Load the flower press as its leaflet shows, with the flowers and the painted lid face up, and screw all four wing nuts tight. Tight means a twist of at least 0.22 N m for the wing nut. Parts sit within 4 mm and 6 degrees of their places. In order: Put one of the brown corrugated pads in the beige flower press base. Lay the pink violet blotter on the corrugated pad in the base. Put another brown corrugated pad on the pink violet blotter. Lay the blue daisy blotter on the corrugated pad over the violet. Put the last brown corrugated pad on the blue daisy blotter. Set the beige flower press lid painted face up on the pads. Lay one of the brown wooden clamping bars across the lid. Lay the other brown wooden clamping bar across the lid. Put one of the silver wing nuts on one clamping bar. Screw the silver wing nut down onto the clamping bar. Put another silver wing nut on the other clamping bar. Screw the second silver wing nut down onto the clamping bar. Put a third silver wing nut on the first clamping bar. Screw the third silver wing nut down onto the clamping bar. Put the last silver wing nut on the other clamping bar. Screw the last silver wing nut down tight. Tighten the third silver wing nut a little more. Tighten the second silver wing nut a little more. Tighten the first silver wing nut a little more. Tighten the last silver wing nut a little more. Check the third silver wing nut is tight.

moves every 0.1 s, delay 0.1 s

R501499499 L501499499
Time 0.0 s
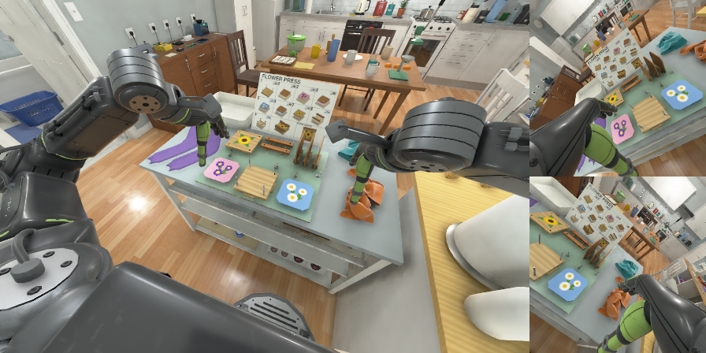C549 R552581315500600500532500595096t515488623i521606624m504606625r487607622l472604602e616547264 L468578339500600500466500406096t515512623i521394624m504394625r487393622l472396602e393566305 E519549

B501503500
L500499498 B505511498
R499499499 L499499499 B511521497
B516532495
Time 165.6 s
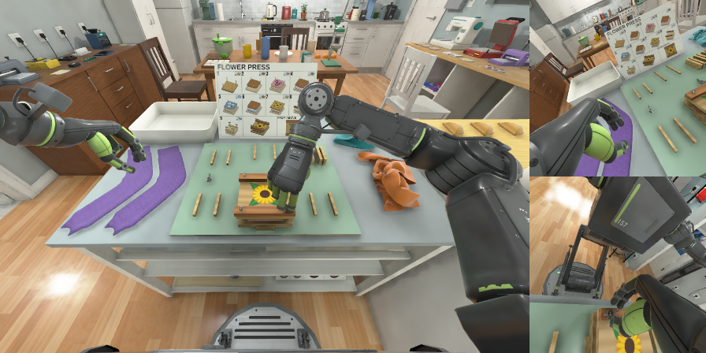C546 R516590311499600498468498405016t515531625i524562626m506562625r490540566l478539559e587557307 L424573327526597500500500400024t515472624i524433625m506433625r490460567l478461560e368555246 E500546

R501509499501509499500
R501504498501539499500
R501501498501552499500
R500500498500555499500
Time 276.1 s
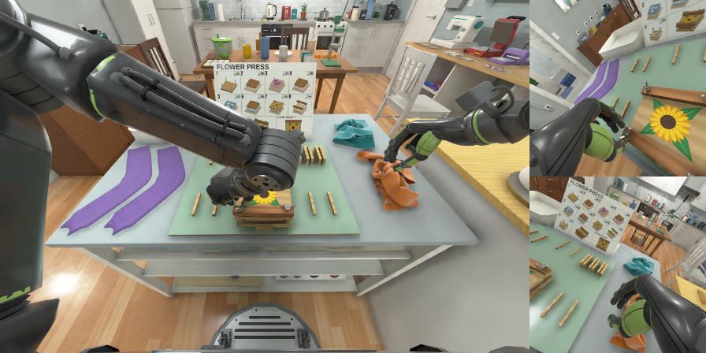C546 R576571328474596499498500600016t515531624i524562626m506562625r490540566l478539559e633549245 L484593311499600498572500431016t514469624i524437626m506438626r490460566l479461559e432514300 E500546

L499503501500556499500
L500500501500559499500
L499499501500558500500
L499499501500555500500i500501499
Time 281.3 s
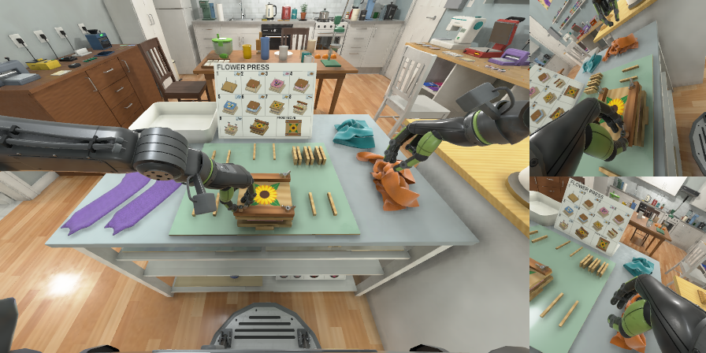C546 R577571328474596499498500600016t515531624i524562626m506562625r490540566l478539559e633549245 L485595312498600499411498454017t515469625i524437625m506438626r490460566l479461559e390533286 E500546

L501499500499538499500e500540513
L500500500499543500500i500502500e508551520
L500500500500549500500
L501500499500555499500t498498499
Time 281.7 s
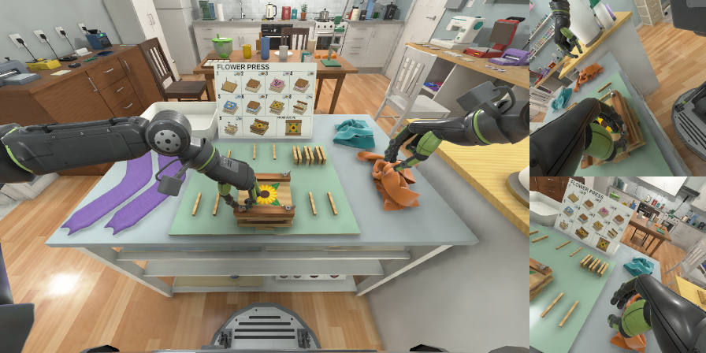C546 R577571328474596499498500600016t515531624i524562626m506562625r490540566l478539559e633549245 L486595313499600499400499504017t515470625i524437625m506438626r490460566l479461559e392547291 E500546

L502499498499558500500
L501499498499560500500
Re500500499 L501499498500558500500i499502499e548498526
L501499498500540500500
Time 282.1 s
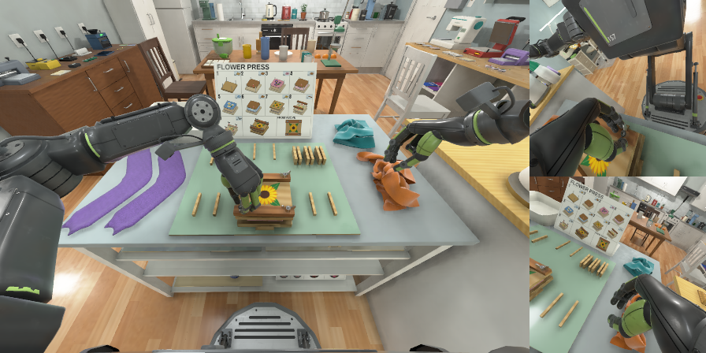C546 R577571328474597499498500600016t515531624i524562626m506562625r490540566l478539559e633549245 L487595312500600499436501577016t515469624i524438626m506438626r490460566l479461559e407555303 E500546

L500499499500517501500
Li500499500
Lt498498500
L499498499501498500500i501498501
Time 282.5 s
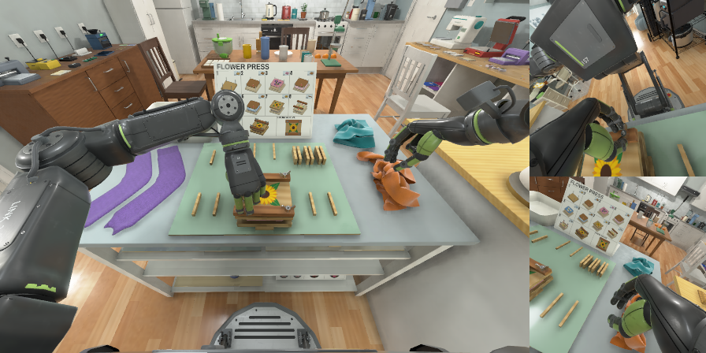C546 R576571328474597499498500600016t515531624i524562626m506562625r490540566l478539559e633549245 L487595312500600498467502594015t515469624i523439625m506438626r490460566l479461559e415554307 E500546

L499494500502481500500e485492493
L498488501502458500500e466490483
L497485501501446500500e458488476
L496486500501442499500t501501500e457486471
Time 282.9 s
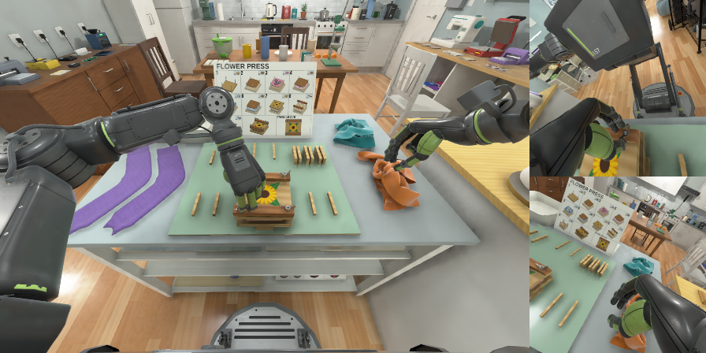C546 R576571328474596499498500600016t515531624i524562626m506562625r490540566l478539559e633549245 L486592312499600500433499574015t513467624i524437626m506438626r490460566l479461559e403550301 E500546

L497490500500444499500e463485471
L498493500500448499500e471481473
L498496499500452499500e479477476
L498497498501456499500t501500500e485477480
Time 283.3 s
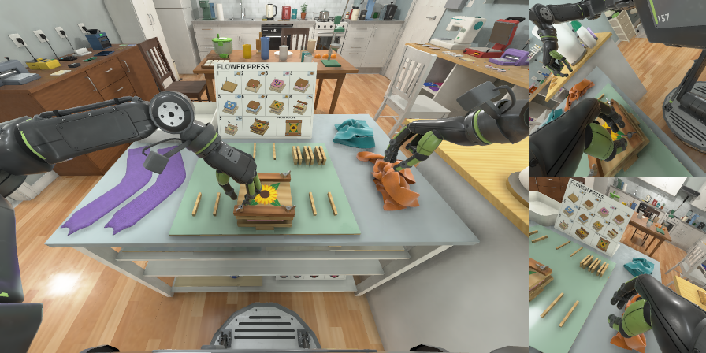C546 R577571328474596499498500600016t515531624i524562626m506562625r490540566l478539559e633549245 L486588313499600500400499503016t514468624i524437626m506438626r490460566l479461559e391541289 E500546

L498498498501459499500
L498499499500460499500
L498499499500460499500
L498499499500460499500e514476503
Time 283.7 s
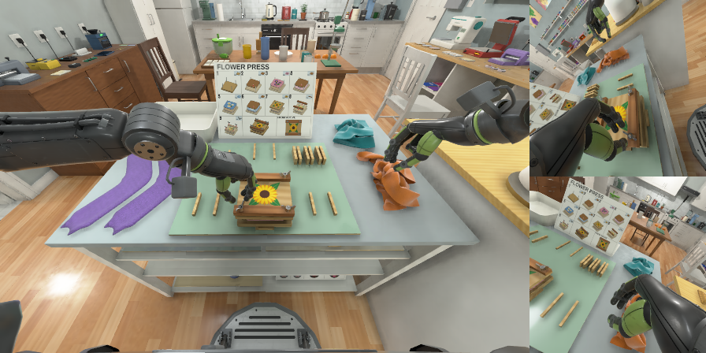C546 R577571328474596499498500600016t515531624i524562626m506562625r490540566l478539559e633549245 L485588313499600500417499445016t515469624i524437626m506438626r490460566l479461559e390534286 E500546

L499499498500457500500
L499499498500454500500
L499499498501450499500e544473520
L500499498501446499500
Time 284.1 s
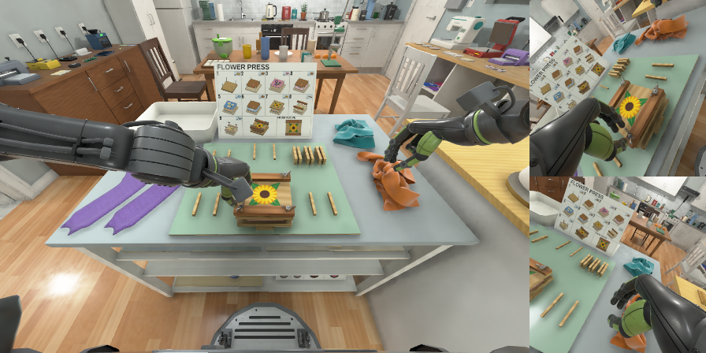C546 R577571328474597499498500600016t515531624i524562626m506562625r490540566l478539559e633549245 L485588312499600500467500406016t515469624i524437626m506438626r490460566l479461559e403522292 E500546

L500499498500442500500e563475521
L500500497499441500500
L500502496499443501500e559480508
L500504496499448500500e550482502
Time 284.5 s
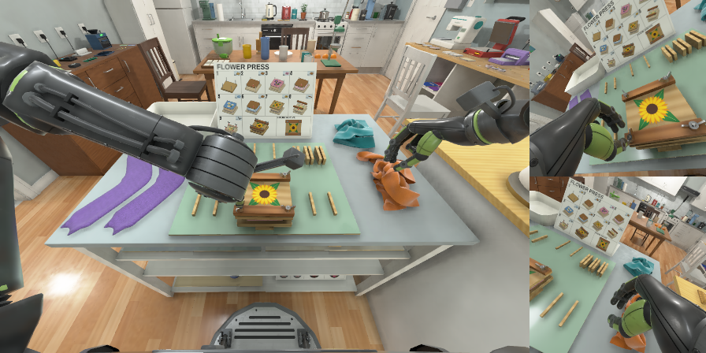C546 R576571328474596499498500600016t515531624i524562626m506562625r490540566l478539559e633549245 L485588311500600500549500413016t515469624i524437626m506438626r490460566l479461559e428513298 E500546

L500506497500462500500e532494503
L498514499500494501500e510505505
L497518501499525501500e490508503
L497511501499545500500
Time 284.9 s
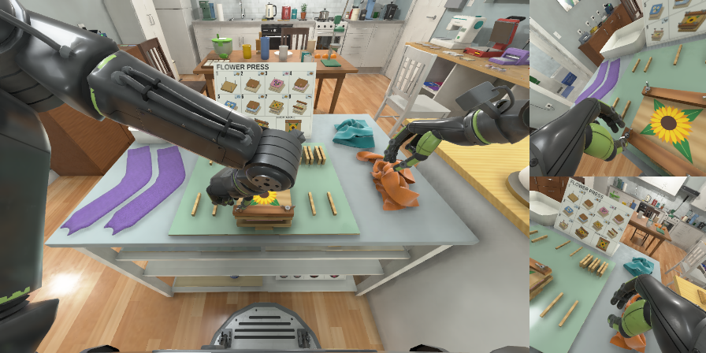C546 R576571328474596499498500600016t515531624i524562626m506562625r490540566l478539559e633549245 L484593311499600500574501432016t515469624i524437626m506438626r490460566l479461559e433513300 E500546

L499503501500555500500
L500499501500559500500
L500499501500558500500
L499499501500556500500
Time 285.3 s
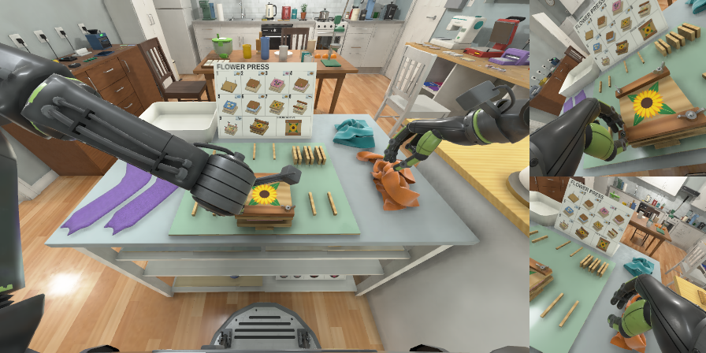C546 R576571328474596499498500600016t515531624i524562626m506562625r490540566l478539559e633549245 L485595312499600499502499400017t516469625i524437626m506438626r490460566l479461559e411519295 E500546

L499499501500552500500t499500500i500501500e448522476
L500499501500546499500i499502499
L500499501500541499500t498499500
L500499501500538499500t497499500e482510488
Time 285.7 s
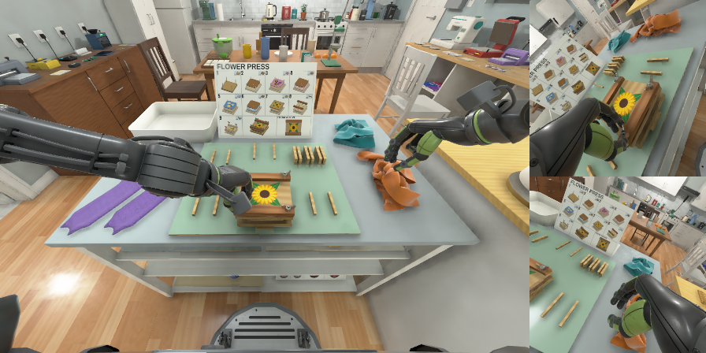C546 R577571328474596499498500600016t515531624i524562626m506562625r490540566l478539559e633549245 L485595312499600500441499419017t516469625i524436626m506438626r490460566l479461559e396525288 E500546

L500499502500536499500
L500498502500536499500t497499499i500503499
L500499501500535500500e495529508
L501499501500537500500e499542515
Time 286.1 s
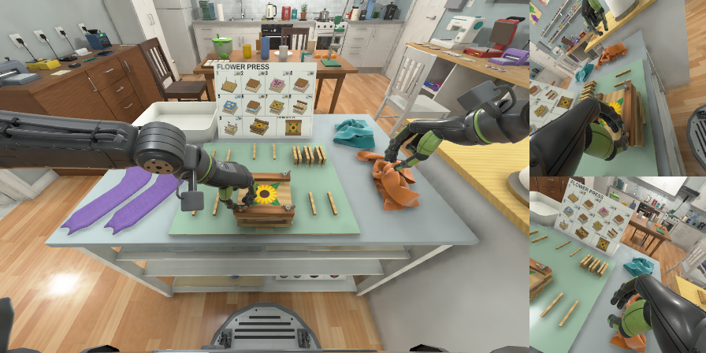C546 R577571328474596499498500600016t515531624i524562626m506562625r490540566l478539559e633549245 L485595313499600501405499468016t515469625i523438625m506438626r490460566l479461559e390534287 E500546

L501499501499542500500e507551521
L501499500499548500500e518545525
L501499500499553500500
L502499499499557500500i501501501
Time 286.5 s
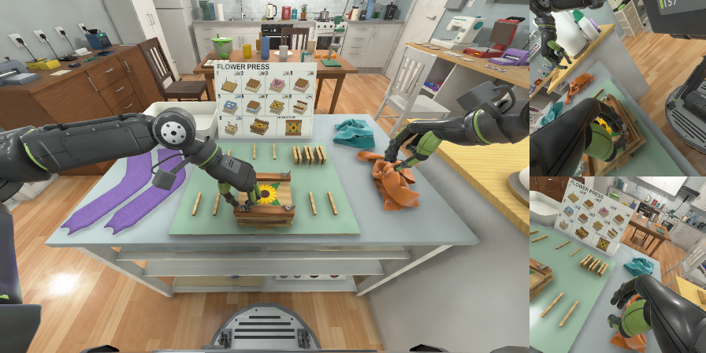C546 R577571328474597499498500600016t515531624i524562626m506562625r490540566l478539559e634549245 L486595313499600501403499523016t515469624i523438625m506438626r490460566l479461559e394549294 E500546

L502499498499560500500
L501498498499557501500e547503526
L501493499499522501500
L499487500500475500500e482490490
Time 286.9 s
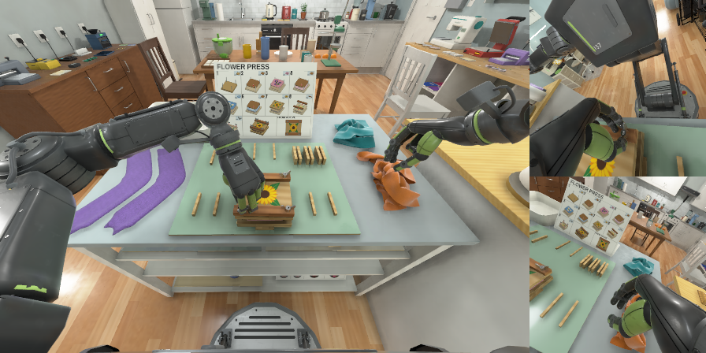C546 R576572328474596499498500600016t515531624i524562626m506562625r490540566l478539559e633549245 L487595312500600501457499590016t515469624i524438626m506438626r490460566l479461559e412554305 E500546

L496485499500449499500i499500499e460489477
L496485499500443499500t500500501i499499500e458486472
L498488500500444499500t502500501e464484472
L499493500500447499500i500499500e471484474
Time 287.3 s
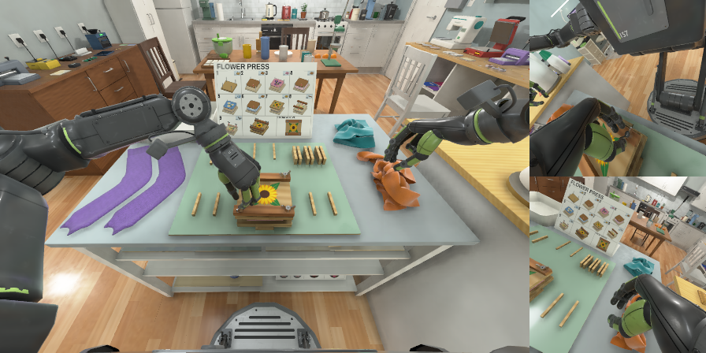C546 R576571328474597499498500600016t515531624i524562626m506562625r490540566l478539559e634549245 L486589313499600501408498539015t513469624i524438626m506438626r490460566l479461559e396547295 E500546

L499495499500451499500e478481477
L498497499500455499500
L498498498500457499500
L498498498501458499500
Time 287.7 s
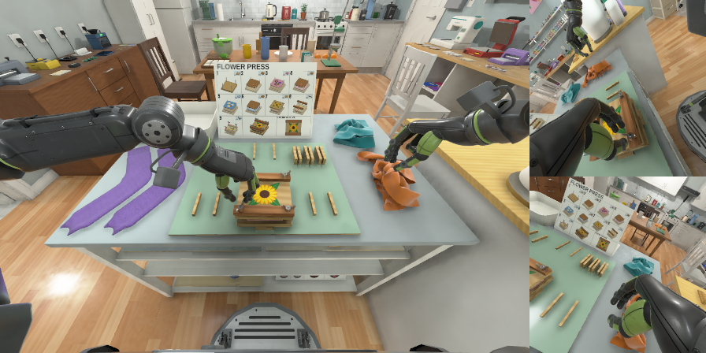C546 R577571328474596499498500600016t515531624i524562626m506562625r490540566l478539559e633549245 L486588313498600500403498477015t515468625i524438625m506438626r490460566l479461559e389541288 E500546

L498498498501458499500e507479500
L499499499500458499500
L499499499500455500500
L499499499500453500500e536475520
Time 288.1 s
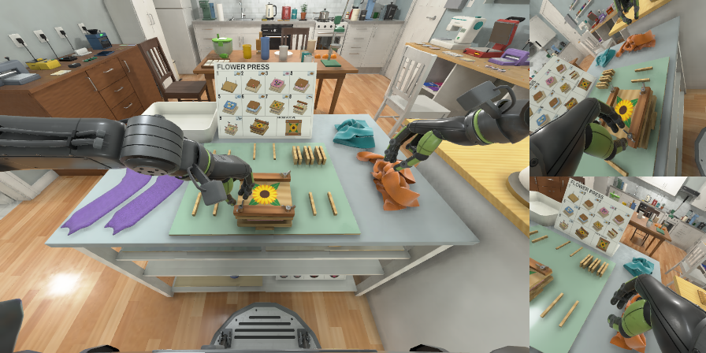C546 R577571328474597499498500600016t515531624i524562626m506562625r490540566l478539559e633549245 L485588312499600500441499419015t515468625i524438625m506438626r490460566l479461559e395531290 E500546

L499499498501449500500
L499499497500445500500e558473523
L500500497500442500500
L500501497500441500500e564471510
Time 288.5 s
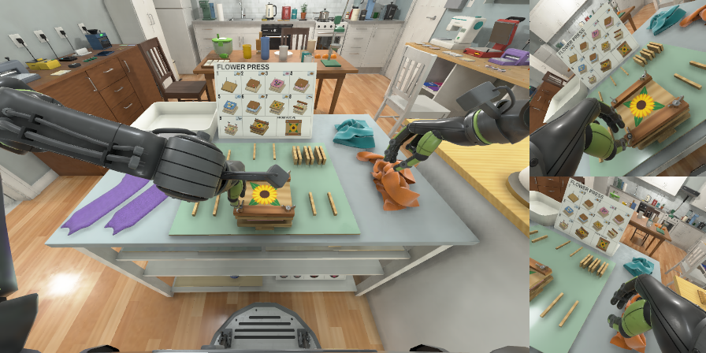C546 R577571328474597499498500600016t515531624i524562626m506562625r490540566l478539559e633549245 L485588312500600500514500401015t515468625i524438625m506438626r490460566l479461559e417521299 E500546

L500502497500444500500e559465498
L500503497500449500500e547478497
L499509498500471500500
L497517499499504501500
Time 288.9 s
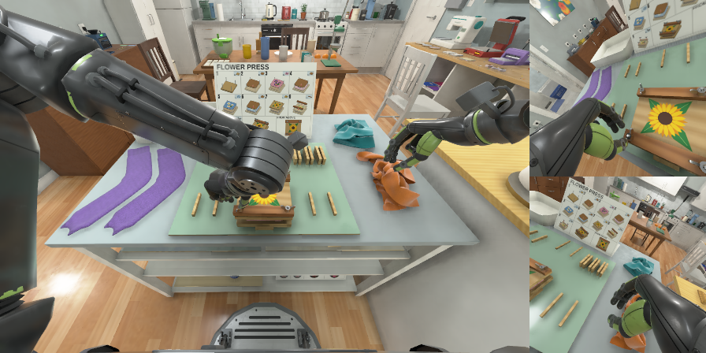C546 R576571328474596499498500600016t515531624i524562626m506562625r490540566l478539559e633549245 L485589311500600500579500439015t515468625i524438625m506438626r490460566l479461559e435512299 E500546

L496516501499532501500
L498508502500550500500
L500501502500558500500
L500499501500559500500
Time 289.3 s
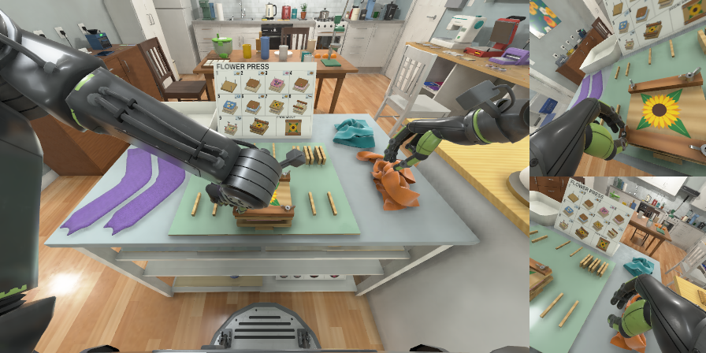C546 R576571328474596499498500600016t515531624i524562626m506562625r490540566l478539559e633549245 L484595311499600499548500412016t515469625i524438625m506438626r490460566l479461559e427515299 E500546

L499499501500557500500t499500499
L499499501500554500500e443521477
L500499501500550500500
L500499501500544499500
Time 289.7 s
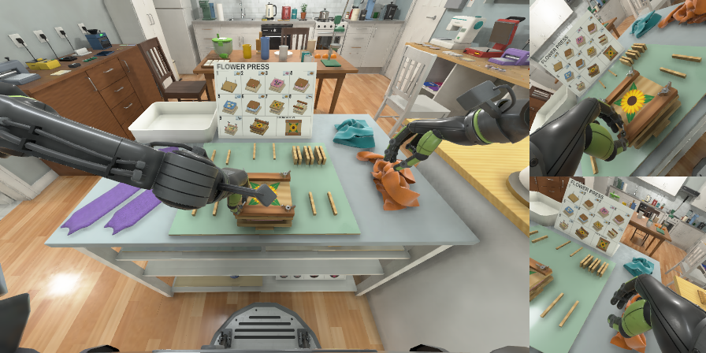C546 R576571328474596499498500600016t515531624i524562626m506562625r490540566l478539559e633549245 L485595312499600499466499406017t516469624i524437625m506438626r490460566l479461559e403523292 E500546

L500499501500540499500t498499500e475512484
L500499501500538499500
L500498501500536499500t497499500
L501499501500535499500i500502500e494519502
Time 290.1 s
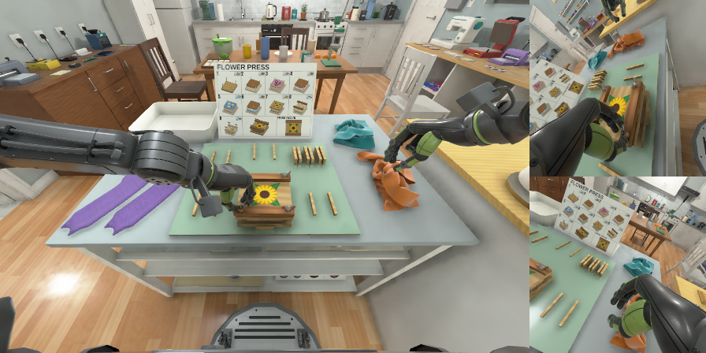C546 R577571328474596499498500600016t515531624i524562626m506562625r490540566l478539559e633549245 L485595312499600500414499448017t516469624i524437626m506438626r490460566l479461559e391530285 E500546

L501499501500535500500t497499500e497533510
L501499501499539500500e502545517
L500499501499544500500t498498499e511549522
L501499500499549500500
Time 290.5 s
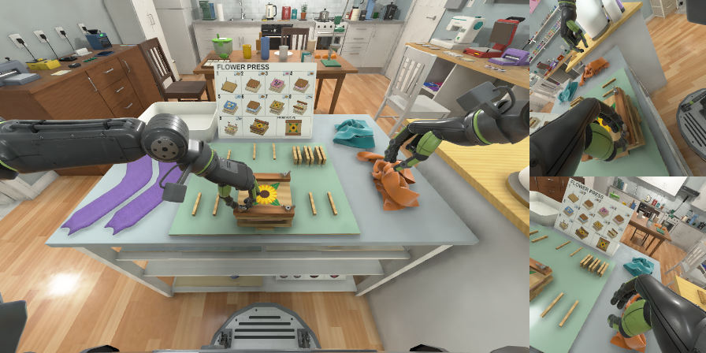C546 R577571328474596499498500600016t515531624i524562626m506562625r490540566l478539559e633549245 L486595313499600501400499501016t515469625i524438626m506438626r490460566l479461559e392546292 E500546

L501499500499554500500i500501499
L502499499499558500500
L502499498499560500500i500502499e547504529
L502498498499555500500e546494524
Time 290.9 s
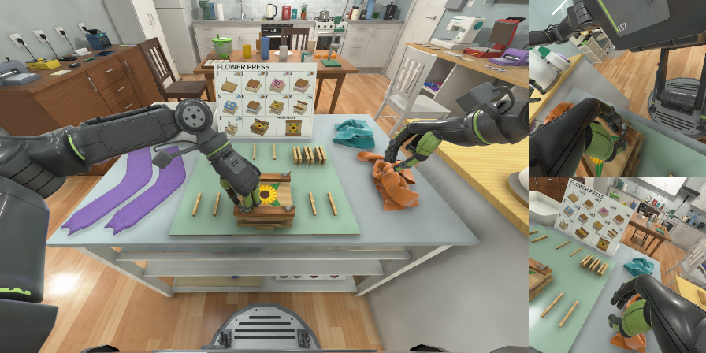C546 R577571328474597499498500600016t515531624i524562626m506562625r490540566l478539559e633549245 L486595313500600501432499573016t515468624i524437625m506438626r490460566l479461559e407553303 E500546

L501497498499533501500
L500498499500512501500
L499498499500502500500
Lt498499500
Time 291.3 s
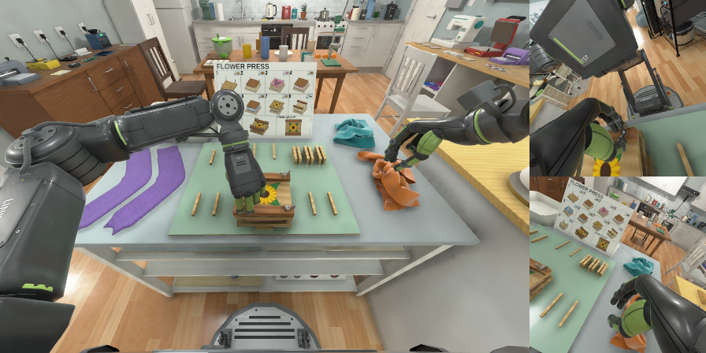C546 R576571328474596499498500600016t515531624i524562626m506562625r490540566l478539559e633549245 L487595312500600501466499594015t515468624i524438625m506438626r490460566l479461559e414551307 E500546

R498499499t500501500i500499500m500499500 L499498499500497500500
R496500499501498500500t500506499i500496499m500497499r500500499 L499496499500485500500
R492500499502496501500t500501500i500499500m500499500r499500500 L499493500500473499500
R490500498502495501500t500507498i500496499m500497499r500500499l501500499 L498491500500468499500t499500500i500499500e474492486
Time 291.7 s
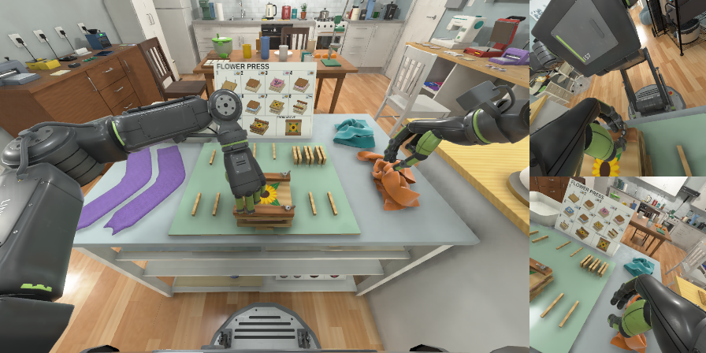C546 R575571328474596500496499600011t515534624i524560625m506561625r490540566l478539559e633549245 L487594312499600500452499588015t514468624i524439625m506438626r490460566l479461559e409551304 E500546

R488500498503494501500t500498500i500501500m500500501r500500501l501500500 L498490500500467499500t501500501
R481502498505489502500 L498487500500470499500
R473504498507483502500l500500501 L499485499500475499500t502499500m500501500
R464506498509478503500 L499489499500481500500t502494498i499502500m500504499r500500499
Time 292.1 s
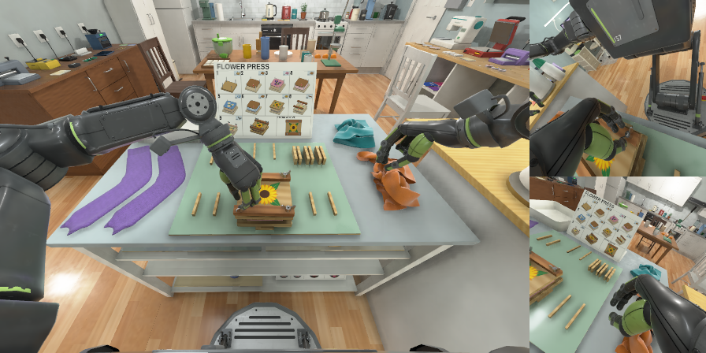C546 R570572328472596501486495599011t515534624i524560625m506560626r490540566l479539559e633549245 L486590313500600500421500561015t514468625i524438625m506438626r490460566l479461559e402548300 E500546

R457507497511474504500t500500501r500500499 L499496499500485500500t501499500i500502501m501501500r501500500
R451508497513471505500 L499500499500484500500r501500500
R447509497514468505500 L499500498500480500500m500499500r500501500e488491489
R446510497514467505500 L499499498500475500500t500501500r499500500
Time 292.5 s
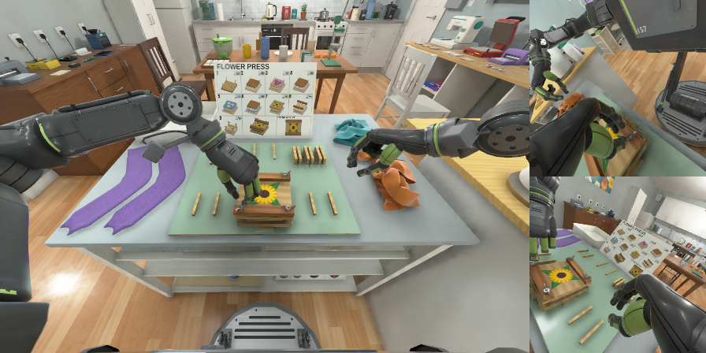C546 R550576327465593504447476581013t515533625i524561625m506560626r490540566l479539560e632548253 L487588313499600500406499534012t515467625i524439626m507439625r491460566l479461559e395544294 E500546

R446510497514467505500 L500499498500470499500
R446509498514468505500 L500500498500466499500
R448509498513469505500 L500500497500464500500
R454508498512472505500 L500499497500463500500
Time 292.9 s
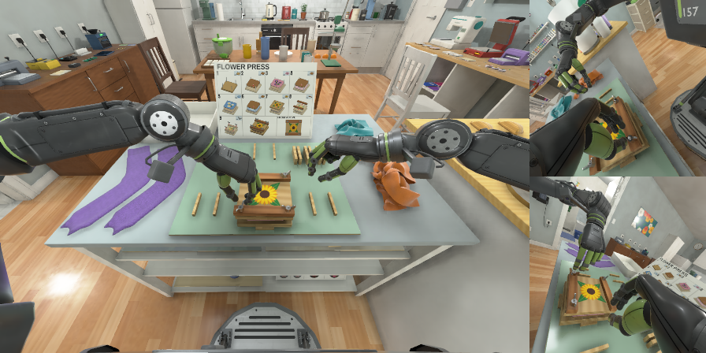C546 R527580326456590504419459541012t515533625i524561625m506560626r490540566l479539560e625550271 L487588312499600500401499489013t515467624i524440626m506439625r490460566l479461559e391539288 E500546

R461509498510476505500 L501499497500462500500
R468513498508481504500e479517530 L501499497500462499500e505478497
R476519498506486502500 L501499497500462499500
R487523498504492501500 L501499497500462500500
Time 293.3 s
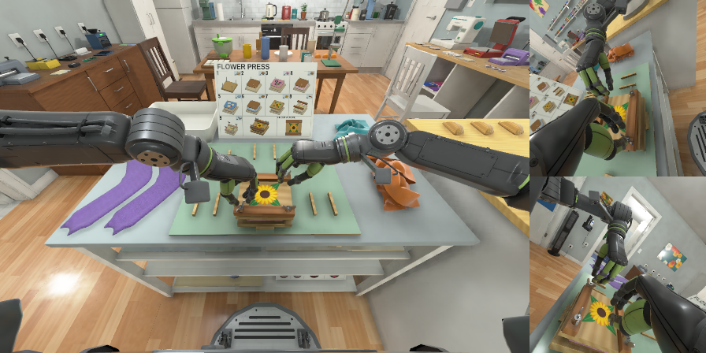C546 R511586325450587500413450506012t515533625i524561625m506560626r490540566l479539560e617558284 L487588311500600499422499438013t515467624i524440626m506439625r490460566l479461559e393530287 E500546

R496522499502497501500 L501499498500462500500
R500513500 L501498498500462500500
L501498498500462500500
L501498498500462501500e541478515
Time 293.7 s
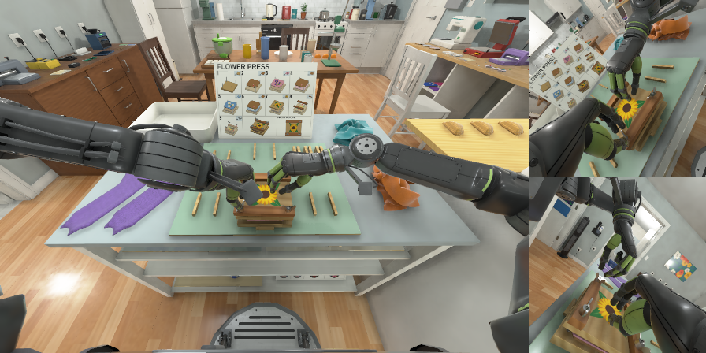C546 R508593325449586499414449501012t515533625i524561625m506560626r490540566l479539560e615562285 L487588310500600499460499408013t515467624i524440626m506439625r490460566l479461559e401525292 E500546

L500498499500462501500
L500498498500462500500
L500499498500464500500e539487509
L500499498500467500500
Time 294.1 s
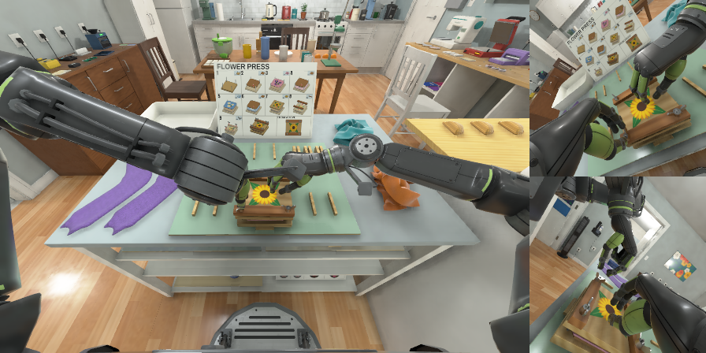C546 R508593325449586500414449501012t515533625i524561625m506560626r490540566l479539560e615562285 L487588310500600499515499401013t515467624i524440626m506439625r490460566l479461559e418517297 E500546

L500498499500471500500
L499499499500476500500
L499499498500480500500
L499499498500485500500
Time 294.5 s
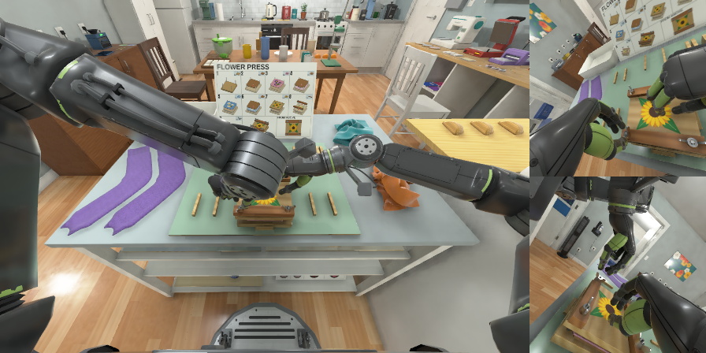C546 R508593325449586500414449501012t515533625i524561625m506560626r490540566l479539560e615562285 L487588310500600499559499419013t515467624i524440626m506439625r490460566l479461559e431514300 E500546

L499499499500491500500
L499499499500496500500
hold
hold
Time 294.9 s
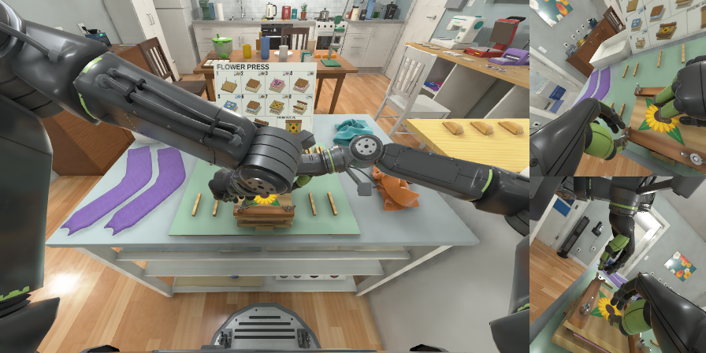C546 R508593325449586500414449501012t515533625i524561625m506560626r490540566l479539560e615562285 L487588310500600499568499427013t515467624i524440626m506439625r490460566l479461559e433514300 E500546

R499504499 L495504502500500500500e497500499
R499508499 L491509504e496497497
R499509499 L492511503e500494496
R499506500 L496512501500503500500e501497499
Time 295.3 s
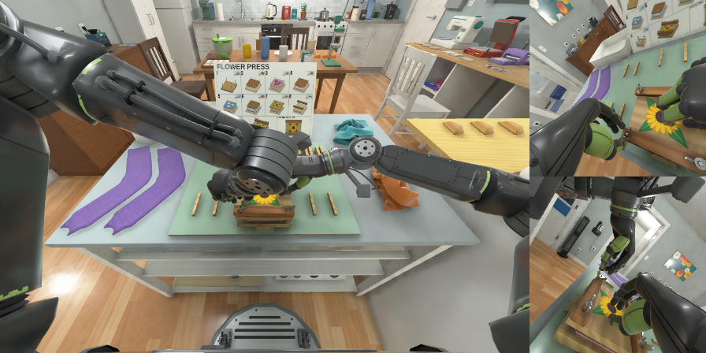C546 R508595325449586499414449501012t515533625i524561625m506560626r490540566l479539560e615563285 L485590311500600499569499427013t515467624i524440626m506439625r490460566l479461559e433513299 E500546

L498512500500522500500e487503499
Rt499498500 L498510500499543500500e465513498
Rt499496500 L498505500500553500500e448518494
L498501501500554499500i500500499e442519487
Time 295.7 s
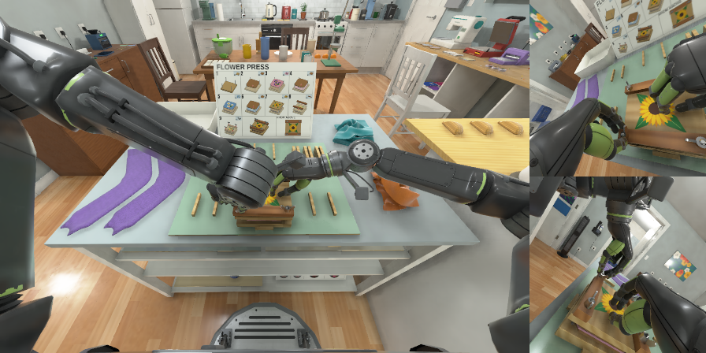C546 R508596325449586500414449501009t516536624i524561625m506560626r490540566l479539560e615564285 L485595312499600498542498409013t515467624i524439626m506439625r490460566l479461559e425515299 E500546

Rt499496501 L499500501500554499500
R499501499t499496501 L500499501500554499500e444521476
Rt499495501 L499499501501549499500t498498499
L499499501501544499500
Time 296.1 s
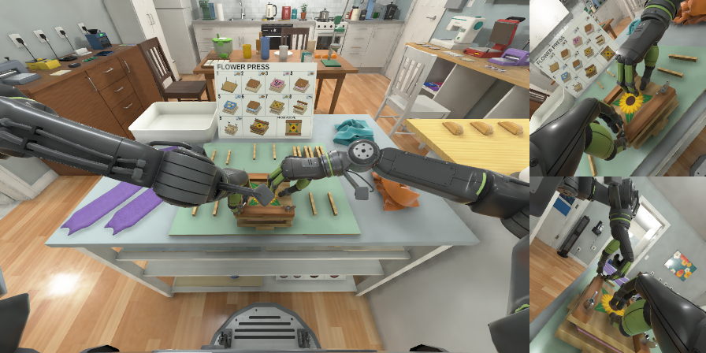C546 R508596325449586500414449501011t515535624i524561625m506560626r490540566l479539560e615564285 L485595312499600498464498407014t516468625i524438625m506439625r490460566l479461559e402524292 E500546

L500499501500541500500i499502499
L500499501500538499500t497498500i499503500
Rt499494502 L501498501500535499500t498498500i499502500m500501500
L501498502500535499500t499492498i500504499m500504499r500500498l500500499e495520504
